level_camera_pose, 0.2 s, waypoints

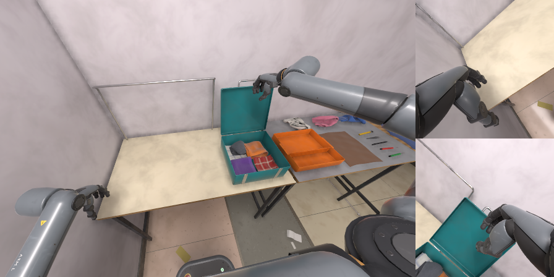R 244 320 617, -9 96 28, -32 -29 90, 30, tips 17 24 123, 26 70 124, 6 71 124, -15 70 121. L -451 603 212, 4 98 -20, 18 -20 -96, 80, tips 17 2 123, 28 -94 125, 6 -95 124, -17 -94 121. Base. Head -10 45. Camera 754, 0 71 71, 100 0 0
R561580404491596528468471590030t500500500i500500500m500500500r500500500 L387651303504598480518480404080t500500500i500500500m500500500r500500500 B500500500 E500500

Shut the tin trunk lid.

R561575412490592538476461589026t500503500i500499500m500499500r500499500 L387651303504598480518480404079m500501500
